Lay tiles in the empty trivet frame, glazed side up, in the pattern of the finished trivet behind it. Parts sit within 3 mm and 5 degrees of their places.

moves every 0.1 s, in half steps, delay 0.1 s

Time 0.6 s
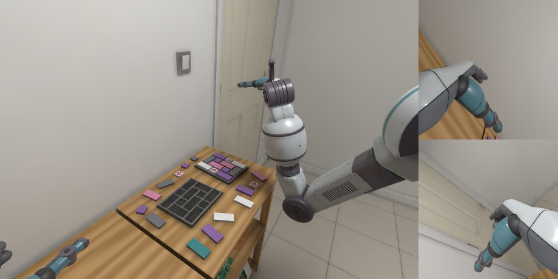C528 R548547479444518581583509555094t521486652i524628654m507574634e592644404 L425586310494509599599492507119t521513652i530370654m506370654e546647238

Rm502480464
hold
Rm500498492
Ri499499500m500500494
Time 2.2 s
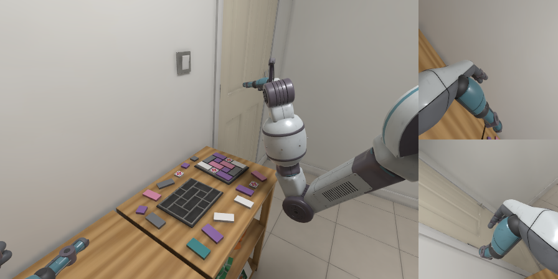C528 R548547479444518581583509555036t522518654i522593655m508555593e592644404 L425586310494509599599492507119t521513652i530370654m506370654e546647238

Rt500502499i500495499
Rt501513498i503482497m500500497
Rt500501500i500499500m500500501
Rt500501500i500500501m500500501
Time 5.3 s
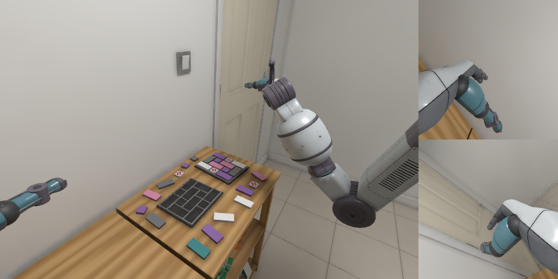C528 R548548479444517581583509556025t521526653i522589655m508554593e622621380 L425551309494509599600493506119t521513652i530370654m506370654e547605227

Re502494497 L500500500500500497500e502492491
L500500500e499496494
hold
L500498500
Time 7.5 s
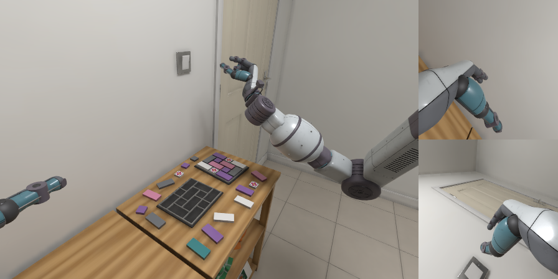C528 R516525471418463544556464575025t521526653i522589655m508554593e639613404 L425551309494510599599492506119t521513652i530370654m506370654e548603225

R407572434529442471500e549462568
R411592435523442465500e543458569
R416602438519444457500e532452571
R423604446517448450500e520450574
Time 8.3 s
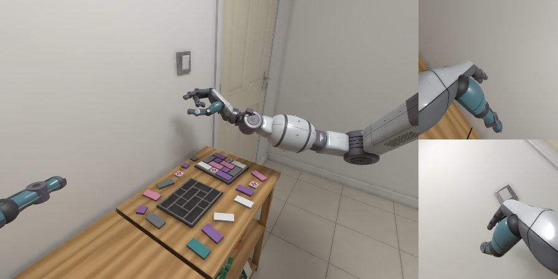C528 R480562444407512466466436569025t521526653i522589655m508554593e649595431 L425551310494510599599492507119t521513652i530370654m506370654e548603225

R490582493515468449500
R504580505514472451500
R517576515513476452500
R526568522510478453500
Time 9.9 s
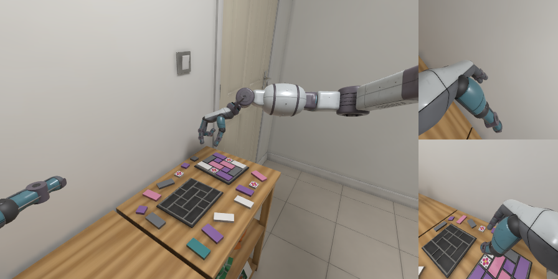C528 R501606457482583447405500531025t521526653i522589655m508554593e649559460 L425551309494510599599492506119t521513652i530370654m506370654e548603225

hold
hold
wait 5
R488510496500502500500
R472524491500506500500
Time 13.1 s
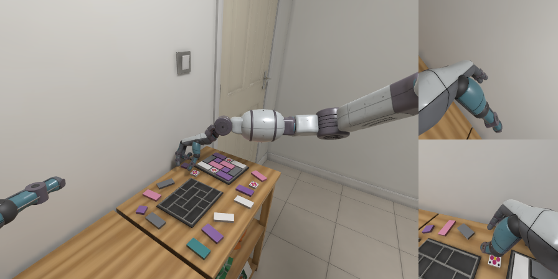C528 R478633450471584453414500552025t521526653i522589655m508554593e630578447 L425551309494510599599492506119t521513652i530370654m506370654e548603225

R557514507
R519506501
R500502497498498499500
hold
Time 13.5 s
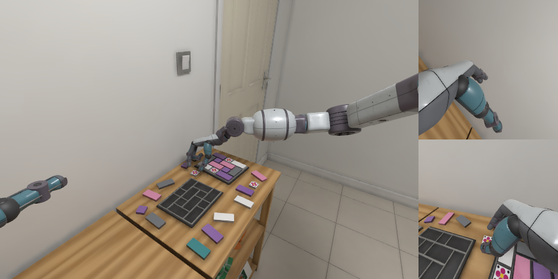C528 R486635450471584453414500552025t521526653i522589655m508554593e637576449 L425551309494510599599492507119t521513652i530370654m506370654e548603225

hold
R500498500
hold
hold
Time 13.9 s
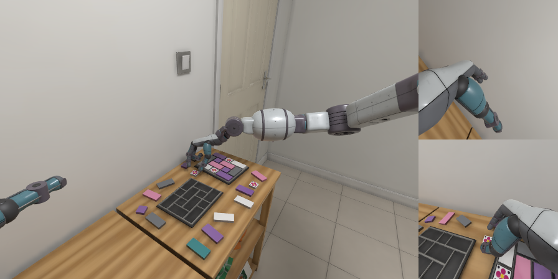C528 R486634450472583453414500551025t521526653i522589655m508554593e637576450 L425551310494510599599492506119t521513652i530370654m506370654e548603225

hold
hold
hold
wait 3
R500520500
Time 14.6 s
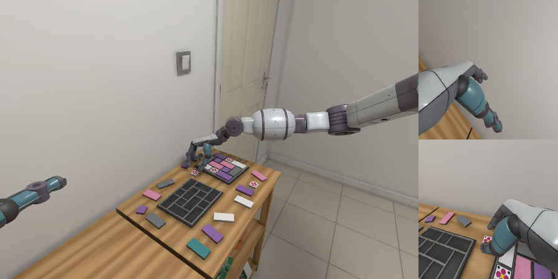C528 R486634450472583453414500551025t521526653i522589655m508554593e637576450 L425551310494510599599492506119t521513652i530370654m506370654e548603225

R502538501
R502538501
R499522502
hold
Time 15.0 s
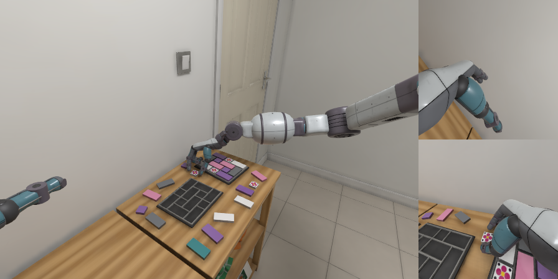C528 R486640450472583453414500551025t521526653i522589655m508554593e636578448 L425551310494510599599492506119t521513652i530370654m506370654e548603225

hold
hold
hold
Rt500504500i501496500
Rt500507500i501493500
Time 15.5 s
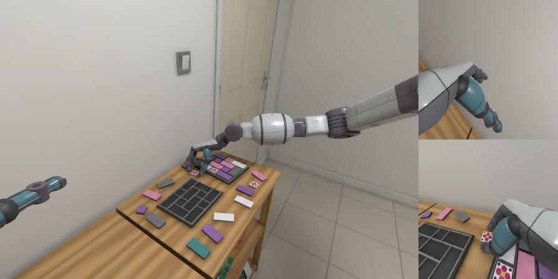C528 R486641450472583453414500551025t522527653i522589655m508554593e636578448 L425551309494510599599492506119t521513652i530370654m506370654e548603225

Ri501493500
Rt499506500i500493500
Rt499505500i501493500
Rt499502499i500497499
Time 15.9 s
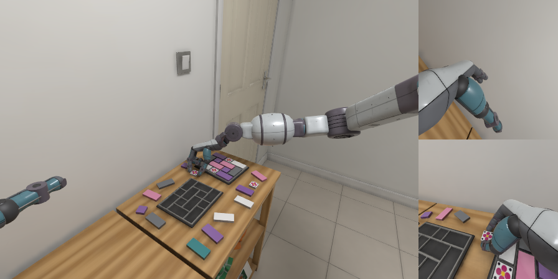C528 R486641450472583453414500551016t522532654i523582656m508554593e636578448 L425551309494510599599492506119t521513652i530370654m506370654e548603225

Rt499505498i501494498m500500498
Rm500499496
hold
Rt500506499m500500496
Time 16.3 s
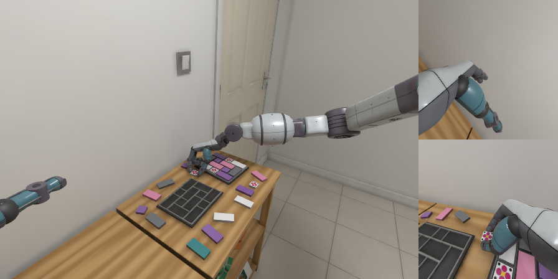C528 R486641450472583453414500551015t522532653i523580655m509554590e636579447 L425551309494510599599492506119t521513652i530370654m506370654e548603225

Rm500500496
Rm500500496
Rt499505499i500496499m500500497
R500498500
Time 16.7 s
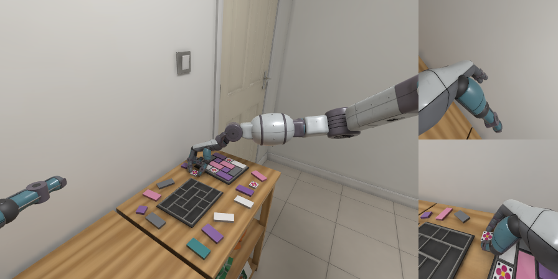C528 R486641450472583453414500551014t522532653i523580655m509554586e636579447 L425551309494510599599492506119t521513652i530370654m506370654e548603225

R500492500
R498482499m500500501
R496468489
R490458473500502500500
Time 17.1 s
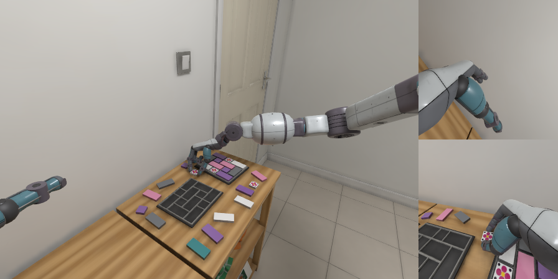C528 R486640450472584453414500551015t521532653i523580655m509554585e636578448 L425551310494510599599492506119t521513652i530370654m506370654e548603225

R482464450t502505499
R477474431500502500500
R472482420500502500500
R469486417500504500500
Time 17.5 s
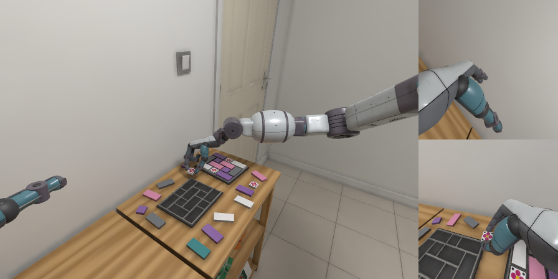C528 R482632441471584453415500552014t522532653i523580655m509554585e635579447 L425551310494510599599492506119t521513652i530370654m506370654e548603225

R468494415500504500500
R469504417
R475514432500502500500
R483520453
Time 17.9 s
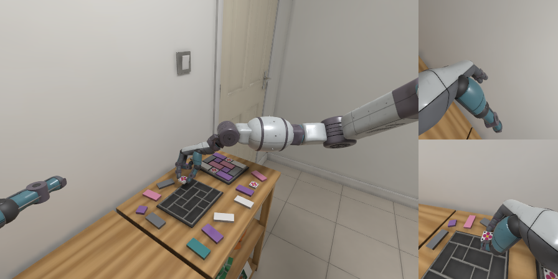C528 R475631423470584454416500554014t522532653i523580655m509554585e629587439 L425551310494510599599492506119t521513652i530370654m506370654e548603225

R492514474500502500500
hold
R500500500
hold
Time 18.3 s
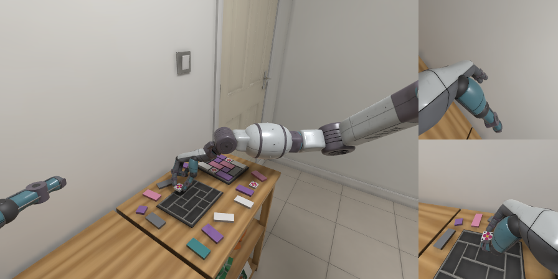C528 R472634416470584454417500556014t522532653i523580655m509554585e626591435 L425551310494510599599492506119t521513652i530370654m506370654e548603225

hold
hold
hold
R501510498
R500520497
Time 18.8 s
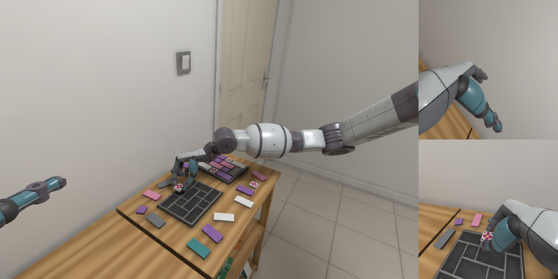C528 R472634416469584454417500555014t522532653i523580655m509554585e626591435 L425551309494510599599492506119t521513652i530370654m506370654e548603225

R500524497
R500518500500502500500e501502498
R500512500
R499506502
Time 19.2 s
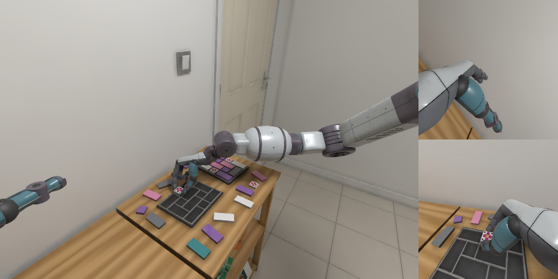C528 R472638416469584454417500556014t522532653i523580655m509554585e626592434 L425551309494510599599492506119t521513652i530370654m506370654e548603225

R500504500
hold
R500502500
hold
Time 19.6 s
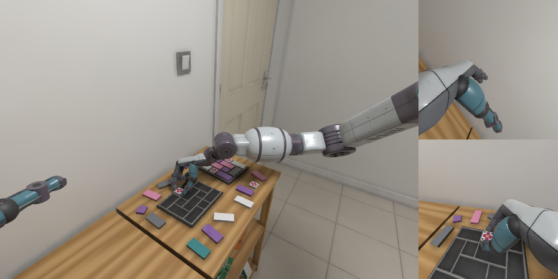C528 R472639416469584455417500556014t523532653i523580655m509554585e626592434 L425551310494510599599492506119t521513652i530370654m506370654e548603225

Rt500503500i500497500
Rt500501500i500499500
Rt500499500i500500499
Ri500501500
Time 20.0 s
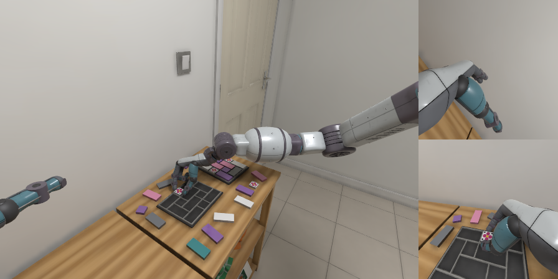C528 R472639416469584455417500556015t523532653i523581655m509554585e626592434 L425551309494510599599492506119t521513652i530370654m506370654e548603225

Rt500499500i500501500
Rt500499500i500501500
Rt500497500i500503500
Rt500496500
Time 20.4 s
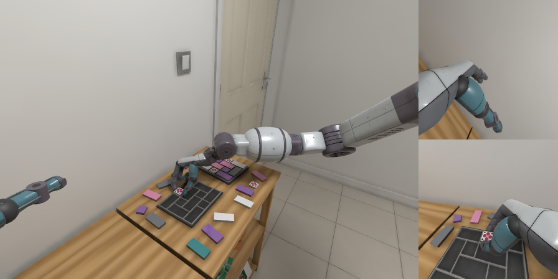C528 R472639416469584455417500556017t523531653i523582655m509554585e626592434 L425551309494510599599492506119t521513652i530370654m506370654e548603225

Rt500496500
hold
hold
hold
R500490500t499496500i499504500m500500502
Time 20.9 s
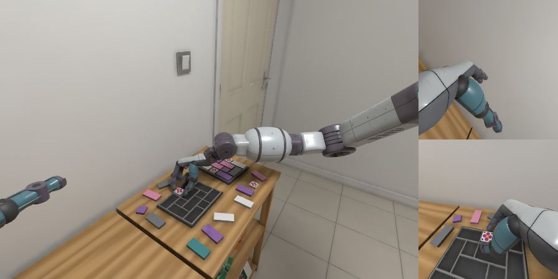C528 R472639416469584455417500556022t523527653i523585655m509554585e626592434 L425551309494510599599492506119t521513652i530370654m506370654e548603225

R498478499500498500500i499505500m500500503
R486464492500494500500t499499500m500499504
R473460483500488500500t499502500m500499504
R451468469500480500500m500500503
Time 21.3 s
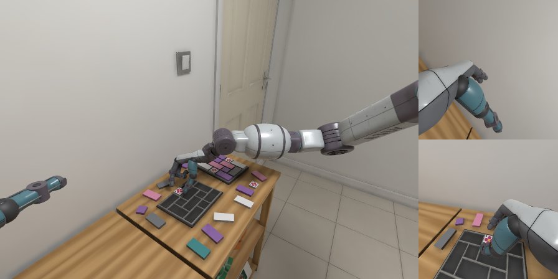C528 R470633415470584454416500554027t522524653i522590655m509553589e625590435 L425551310494510599599492506119t521513652i530370654m506370654e548603225

R433484456499474502500t500502500m500501502
R421496449499472502500m500501502
R419504445498472499500
R419508445500474500500
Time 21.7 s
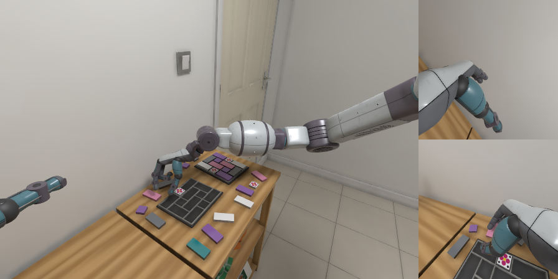C528 R456631405480583448407500537025t521526653i522590655m509554592e609587434 L425551310494510599599492507119t521513652i530370654m506370654e548603225

R422510447500474500500
R435518457500476500500
R453518470499482502500
R477516483499490502500
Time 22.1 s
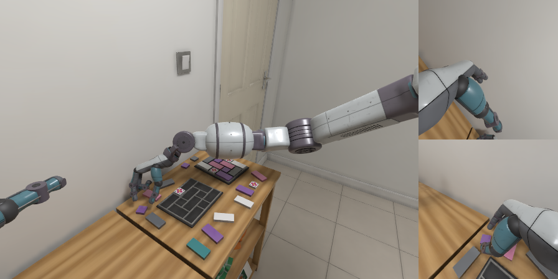C528 R441633395490583445402501518025t521526653i522590655m509554592e588583425 L425551309494510599599492507119t521513652i530370654m506370654e548603225

hold
hold
hold
hold
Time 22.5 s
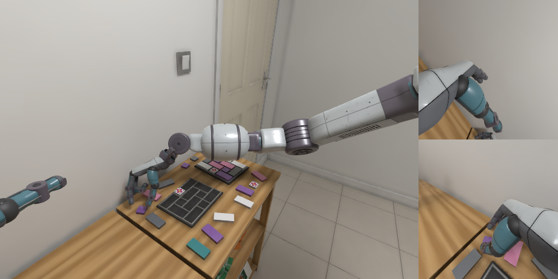C528 R439635394491583444401500515025t521526653i522590655m509554592e584583422 L425551310494510599599492506119t521513652i530370654m506370654e548603225

hold
hold
hold
R500520500
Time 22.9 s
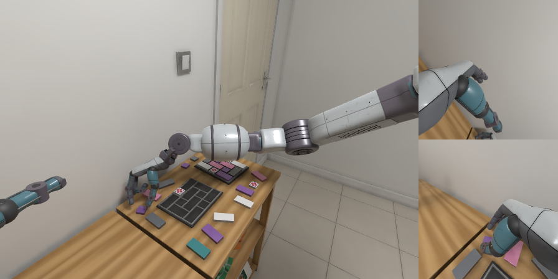C528 R439635394491583445401500516025t521526653i522590655m509554592e584583422 L425551309494510599599492506119t521513652i530370654m506370654e548603225

R500538500
R500538497
R498520499
R500508500
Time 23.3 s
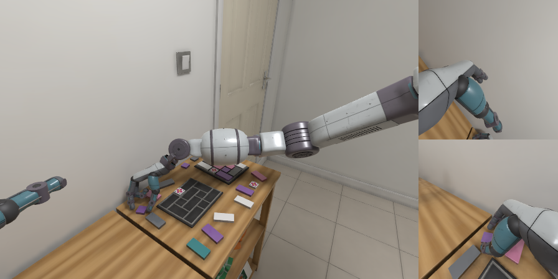C528 R439641394491583444401500515025t521526653i522590655m509554592e583585420 L425551310494510599599492506119t521513652i530370654m506370654e548603225

R502504501
hold
hold
Rt499501500i500496499
Rt499504500i501493500
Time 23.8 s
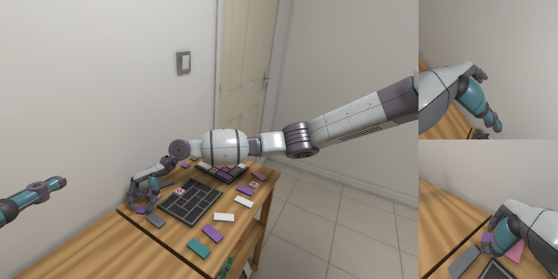C528 R439641394491583444401500516025t522527653i522590655m509554592e583585419 L425551309494510599599492506119t521513652i530370654m506370654e548603225

R500500500
Rt499504500i500495500
Rt499504500i500494500
Rt499504500i500494500
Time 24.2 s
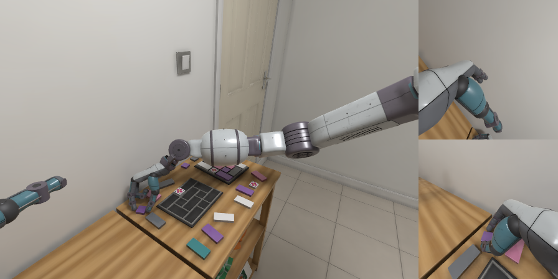C528 R439641394491583444401500516018t522530653i523583655m509554593e583585420 L425551309494510599599492506119t521513652i530370654m506370654e548603225

Rt499505500i501494500
Rt499503499i500497499
Rt500505499i501495498m500500497
Rt500504499m500499496
Rt500503499i501497499
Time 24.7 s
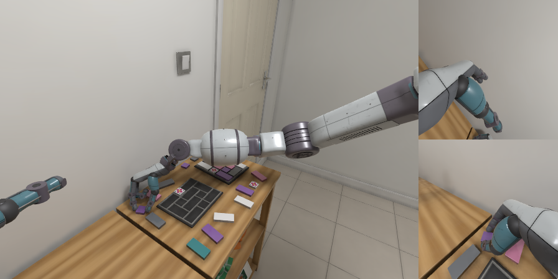C528 R439641394491583445401500516015t522531653i523580655m509554592e583585420 L425551309494510599599492506119t521513652i530370654m506370654e548603225

Rm500500496
Rt500504499
hold
hold
R500492500
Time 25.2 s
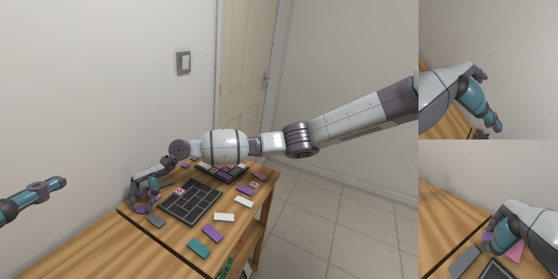C528 R439641394491583445401500516015t522531653i524580655m509554586e583585420 L425551309494510599599492506119t521513652i530370654m506370654e548603225

R502482501
R512468504502506501500
R530460507500512500500
R555466513500520500500
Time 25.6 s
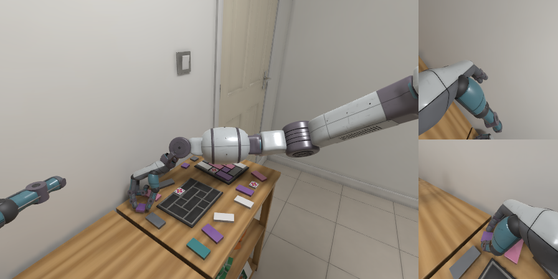C528 R440638394490583445402500517015t522531653i524580655m509554586e585584422 L425551309494510599599492506119t521513652i530370654m506370654e548603225

R573474519500524500500e590512549
R585482520498526499500
R588484522498526499500
R591496522498526499500t501504499i500496499m500500499
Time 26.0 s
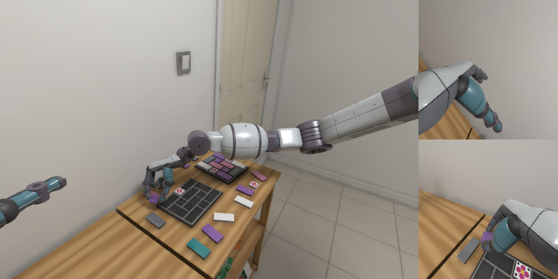C528 R454631398481583448406500534015t522531653i524580655m509554586e604587431 L425551310494510599599492506119t521513652i530370654m506370654e548603225

R586504521500526500500t501505499m500501498
R571516515500522500500m500501498
R551522512498518499500m500500498
R525518506498512499500
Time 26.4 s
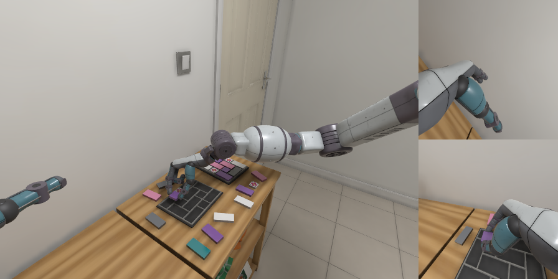C528 R472632402471583452414499551015t522531653i523580655m509555585e624592433 L425551309494510599599492506119t521513652i530370654m506370654e548603225

hold
Rt501503500
Rm500500501
Ri500497500
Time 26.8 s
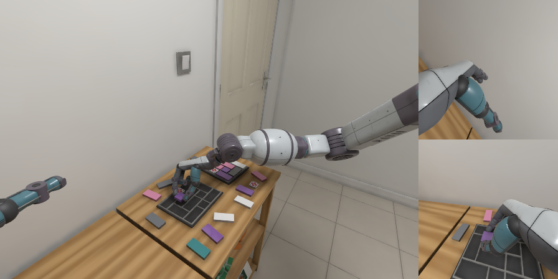C528 R475634402469583454417500556015t522531653i523580655m509554583e628594432 L425551309494510599599492506119t521513652i530370654m506370654e548603225

Rt501504499
hold
Rt501505499i501495499m500500501
hold
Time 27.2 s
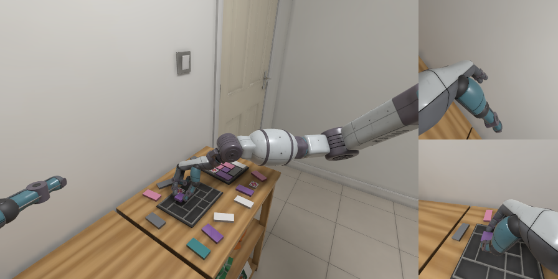C528 R475634402469583453417500556015t523532653i523580655m509554584e628594432 L425551310494510599599492506119t521513652i530370654m506370654e548603225

hold
R500510500
R500520500
R500522500
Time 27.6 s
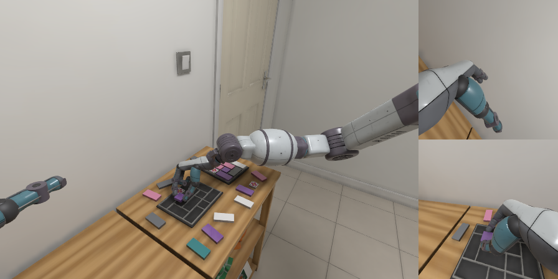C528 R475634402469583454417500556015t523532653i523580655m509554585e628594431 L425551310494510599599492506119t521513652i530370654m506370654e548603225

R500518500
R500512500
R500508500
R500504500
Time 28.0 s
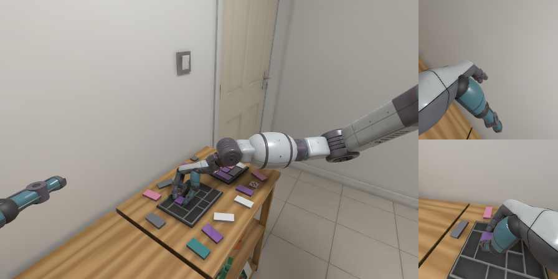C528 R475638402469583453417500555015t523532653i523580655m509554585e628595430 L425551310494510599599492506119t521513652i530370654m506370654e548603225

hold
hold
hold
Rt500504499i500497499
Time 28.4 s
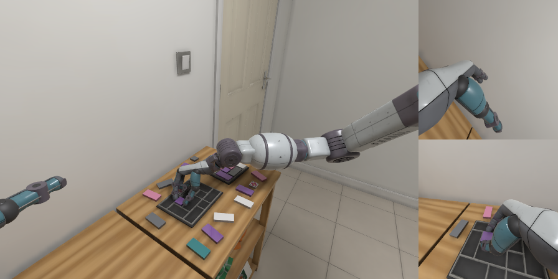C528 R475639402469583453417500556015t523531653i524579655m509554585e628596430 L425551310494510599599492506119t521513652i530370654m506370654e548603225

Rt500501500i500499500
Rt500499500i500501500
hold
Rt500499500i500501500
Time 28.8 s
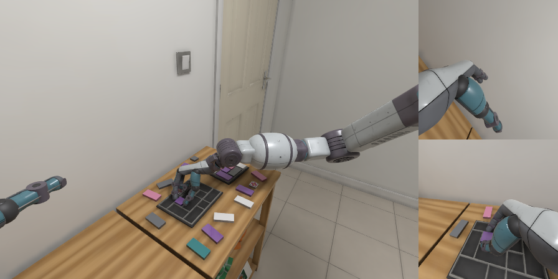C528 R475639402469583453417500556016t523530653i523581655m509554585e628596430 L425551309494510599599492506119t521513652i530370654m506370654e548603225

Rt500499500i500501500
Rt500497500i499503500
Rt500496500i499504500
Rt500497500i500505500m500500502
Rt499500500i499504499m500499504
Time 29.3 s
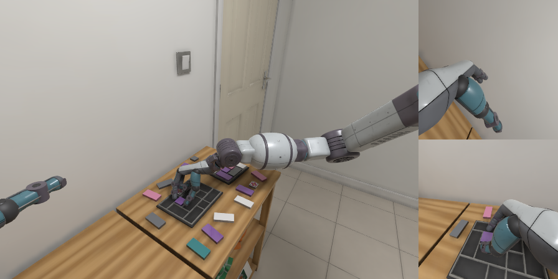C528 R475639402469583453417500556022t523527653i523584655m509554585e628596430 L425551309494510599599492506119t521513652i530370654m506370654e548603225

Rt499502500i500502499m500499504
Rm500499504
Rm500500503
Rt500501500
Rm500501502
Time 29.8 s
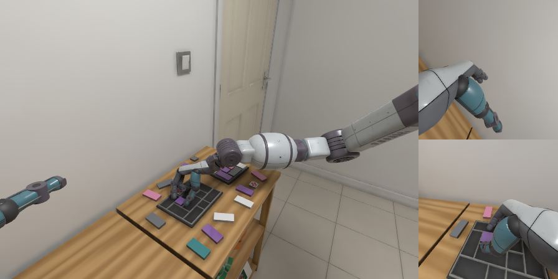C528 R475639402469583453417500556021t522529653i523587654m509553591e628596430 L425551310494510599599492506119t521513652i530370654m506370654e548603225

Rt499498500i499503500
R500490500t500494500i499506500
R498478499t500491500i499509500
R493464492t500489500i499510500
R486460482t500489500i500511500
